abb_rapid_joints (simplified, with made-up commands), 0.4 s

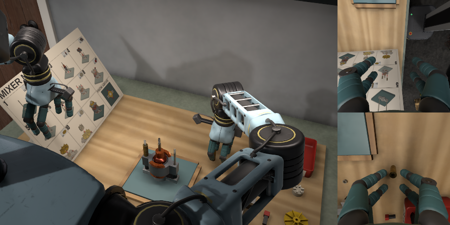R joints 85 33 -103 65 -87 73 -144, 580 -227 49, 0 1 -100, 100 -6 0, 26, tips 18 -21 131, 19 21 131, -19 21 131, -19 -21 131. L joints 103 59 -94 124 -81 92 -118, 391 193 215, 1 0 -100, -100 6 -1, 74, tips 18 45 131, 19 -45 131, -19 -45 131, -19 45 131. Torso joints 755. Base. Camera -116 -324 780, 72 27 -64, 34 -94 -1
T_ROB_R: MoveAbsJ [84.6,32.8,-102.6,64.9,-87.4,73.5,-144.2], v10, fine, tool0;
T_ROB_R: g_MoveTo 26.4;
T_ROB_R: Set_thumb [18.4,-21.4,131.2];
T_ROB_R: Set_index [18.6,21.1,131.2];
T_ROB_R: Set_middle [-18.6,20.6,130.7];
T_ROB_R: Set_ring [-18.6,-21.0,130.9];
T_ROB_L: MoveAbsJ [103.1,59.1,-93.8,123.8,-80.6,92.0,-118.5], v10, fine, tool0;
T_ROB_L: g_MoveTo 74.2;
T_ROB_L: Set_thumb [18.4,45.2,131.0];
T_ROB_L: Set_index [18.6,-45.2,131.0];
T_ROB_L: Set_middle [-18.6,-45.0,131.0];
T_ROB_L: Set_ring [-18.6,45.1,131.0];
Set_torso [755.1];
Set_base [0.0,0.0,0.0];

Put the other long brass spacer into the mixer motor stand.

T_ROB_R: g_MoveTo 11.7;
T_ROB_R: Set_thumb [18.4,-13.0,131.2];
T_ROB_R: Set_index [18.6,13.1,131.2];
T_ROB_R: Set_middle [-18.6,14.2,130.7];
T_ROB_R: Set_ring [-18.6,-13.1,131.0];
T_ROB_L: g_MoveTo 74.6;
T_ROB_L: Set_thumb [18.2,45.6,130.5];
T_ROB_L: Set_index [18.6,-45.5,131.0];
T_ROB_L: Set_middle [-18.6,-45.0,130.9];
Set_base [-0.2,-0.2,0.0];
